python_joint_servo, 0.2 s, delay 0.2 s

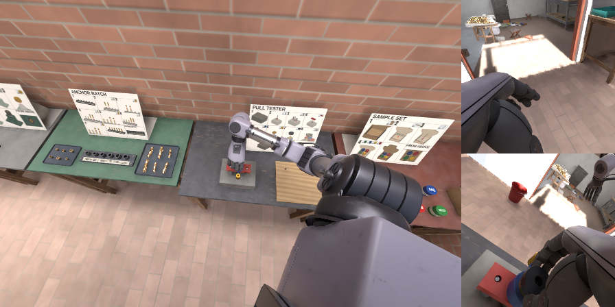R joints -1 35 100 72 -107 -100, 327 -367 977, -1 0 -100, -40 92 0, 36, tips 14 23 124, 23 73 126, 5 75 125, -13 67 122, -33 68 110. L joints -39 9 134 144 87 -52, 231 327 981, 50 12 -86, 35 -94 7, 96, tips 15 12 123, 26 -105 124, 5 -106 125, -16 -106 122, -40 -102 103. Torso joints 655. Base. Head -59 63. Camera 192 -54 1748, 23 -39 -89, -86 -51 0
right.servo_j([-0.020, 0.615, 1.746, 1.262, -1.862, -1.737])
right.gripper.move(0.036)
right.move_thumb(0.014, 0.023, 0.124)
right.move_index(0.023, 0.073, 0.126)
right.move_middle(0.005, 0.075, 0.125)
right.move_ring(-0.013, 0.067, 0.122)
right.move_little(-0.033, 0.068, 0.110)
left.servo_j([-0.678, 0.158, 2.340, 2.522, 1.514, -0.915])
left.gripper.move(0.096)
left.move_thumb(0.015, 0.012, 0.123)
left.move_index(0.026, -0.105, 0.124)
left.move_middle(0.005, -0.106, 0.125)
left.move_ring(-0.016, -0.106, 0.122)
left.move_little(-0.040, -0.102, 0.103)
torso.move(0.655)
base.move(0.000, 0.000, 0.000)
head.move(-1.032, 1.102)

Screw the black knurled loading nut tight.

right.servo_j([-0.367, 0.853, 1.966, 1.318, -1.090, -1.014])
right.gripper.move(0.021)
right.move_thumb(0.019, 0.062, 0.108)
right.move_index(0.021, 0.048, 0.118)
right.move_middle(0.005, 0.059, 0.121)
right.move_little(-0.033, 0.067, 0.110)
left.servo_j([-0.677, 0.158, 2.340, 2.521, 1.514, -0.915])
head.move(-1.030, 1.102)
